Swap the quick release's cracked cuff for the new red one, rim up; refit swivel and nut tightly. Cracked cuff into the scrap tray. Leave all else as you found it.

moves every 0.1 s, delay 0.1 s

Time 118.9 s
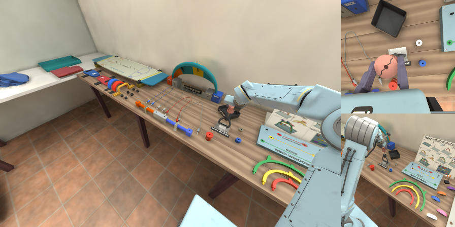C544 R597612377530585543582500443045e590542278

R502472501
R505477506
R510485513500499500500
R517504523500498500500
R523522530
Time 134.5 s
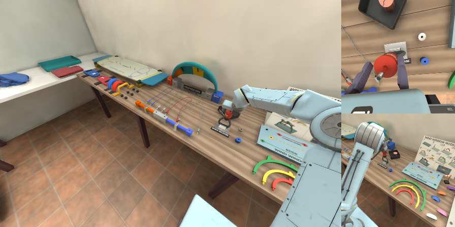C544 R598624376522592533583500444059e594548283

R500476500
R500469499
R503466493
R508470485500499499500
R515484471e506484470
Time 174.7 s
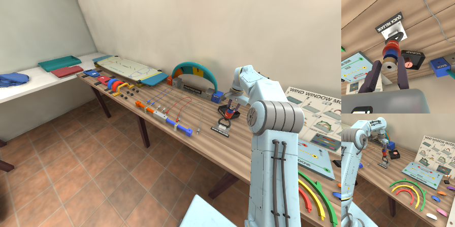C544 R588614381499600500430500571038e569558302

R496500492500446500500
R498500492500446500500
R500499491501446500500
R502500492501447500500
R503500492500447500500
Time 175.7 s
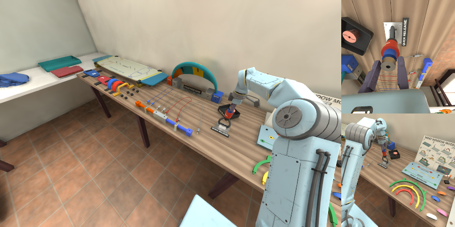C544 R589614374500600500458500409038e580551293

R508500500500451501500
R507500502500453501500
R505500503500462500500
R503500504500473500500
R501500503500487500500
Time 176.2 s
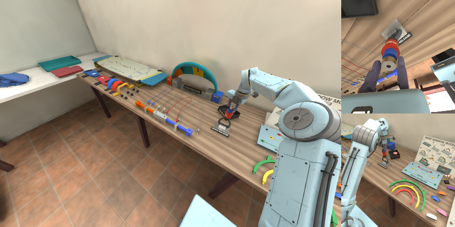C544 R593614374500600500548500412038e586554293

R500500501500496500500
hold
hold
R500500501500501500462
R499501501
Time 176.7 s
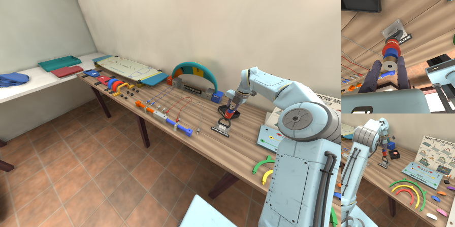C544 R593614375500600500554500416038e586554294

R499501501
R500500500500502500500
R499500499500511500500
R498500499500523500500
R496500499500535500500
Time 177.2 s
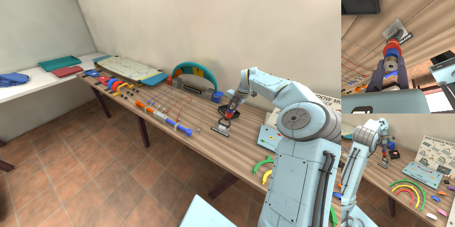C544 R593614375500600500543500410028e586554294

R495500499500545500500
R495500500500549500500
R495500500500551499500
R495500501500552499500
R495500502500551500500
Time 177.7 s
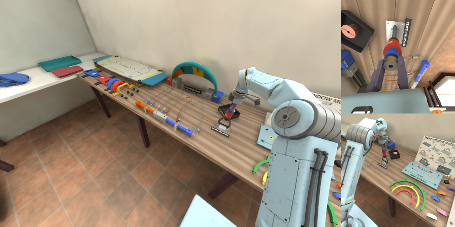C544 R590614375500600500458500409028e581552294

R496500503499552500500
R497500504499554499500
R498500504499555499500
R499500505499555500500
R500500504499554500500
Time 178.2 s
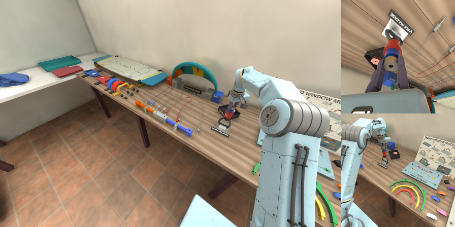C544 R588614378500600500401500486028e574553297

R501500504499555500500
R502500504499554500500
R503500503499554500500
R504500502499555500500
R505500501499554500500
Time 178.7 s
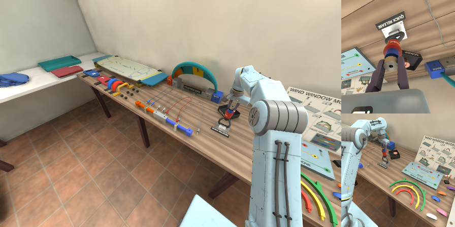C544 R589614381500600501437499578027e569556301

R505500500499555500500
R505500499499555500500
R505500498499554500500
R505500497499554501500
R504500495499554501500
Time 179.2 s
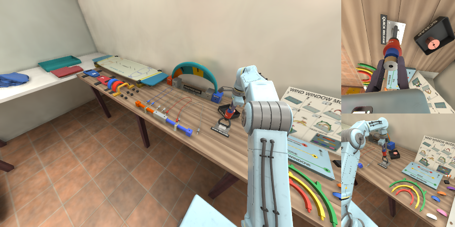C544 R592614382500600501525499597027e565559304

R503500495499554500500
R502500494499554501500
R501500493499554501500
R500500493499553501500
R499500493499554501500
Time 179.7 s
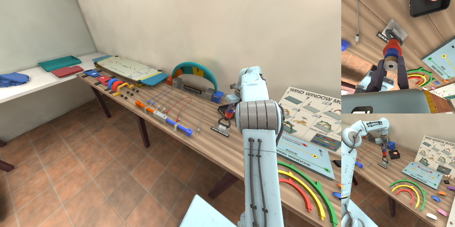C544 R594614379501600501596499529027e560559304

R498499494499547501500
R498499495499536501500
R498499497499521501500
R499499498499508501500
R499499499
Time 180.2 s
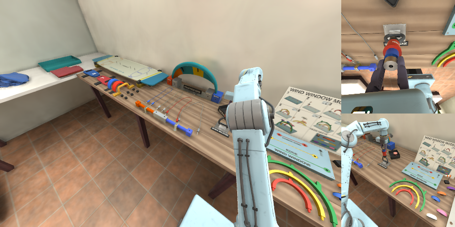C544 R594614377500600500589500454027e554560305

hold
R499499499500500500511
hold
hold
hold
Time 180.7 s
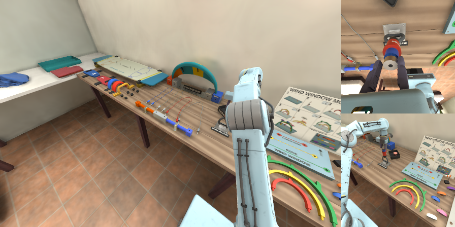C544 R594614376501600500589499453039e554560305

hold
R501500500
R502500499
R503501500500493501500
R503501502500482501500
R503500504500469500500
R502499506500457500500
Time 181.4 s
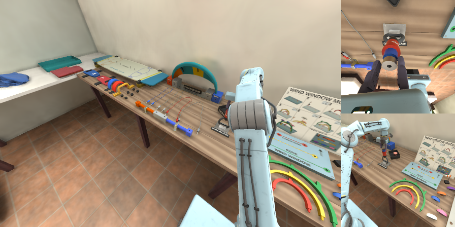C544 R595614377500600500594500465039e556560305

R500500508500451500500
R499501508501449500500
R497500508501448500500
R496499507500448500500
R495500506500448500500
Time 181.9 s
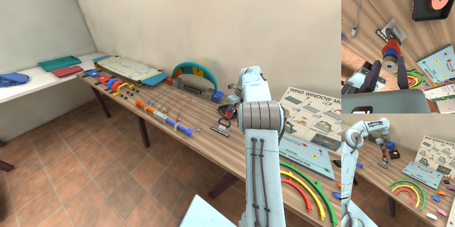C544 R595614380500600500590500543039e563560305

R493500504500449501500
R492500503500449501500
R492500502500449500500
R492500500500448500500
R492500498500448500500
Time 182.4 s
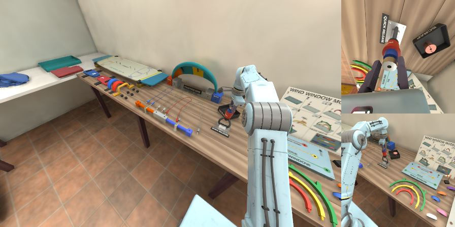C544 R591614383500600500514500599039e567560305

R493500497500448500500
R493499496500448500500
R494500494500449501500
R495500493500449501500
R497500493501449500500
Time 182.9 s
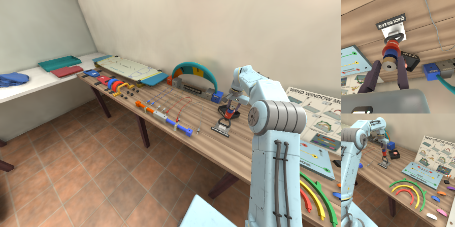C544 R587614381500600500419500558039e569557301

R499500492501448500500
R500500492500449500500
R501500492500448500500
R503500493500448500500
R505499493500449501500
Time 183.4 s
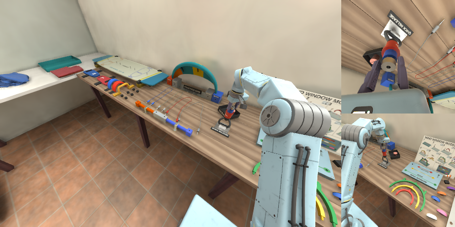C544 R587614377500600500406500465039e574552296

R506500494500448501500
R507500495500449500500
R506500498501456500500
R505500501500466500500
R504500501500479500500
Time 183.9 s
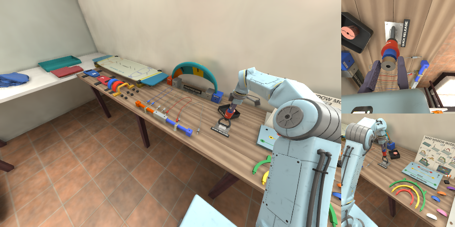C544 R590614374500600500473500404039e581551293

hold
hold
R500500501500500500500
hold
R500500500500500500462
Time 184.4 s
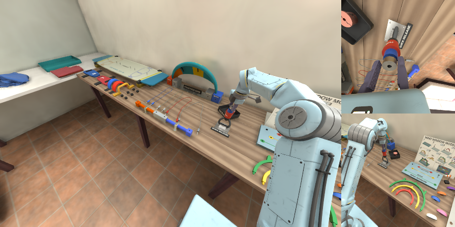C544 R591614374500600500492500400039e582552293

hold
R500501502
hold
hold
R498501499499507500500
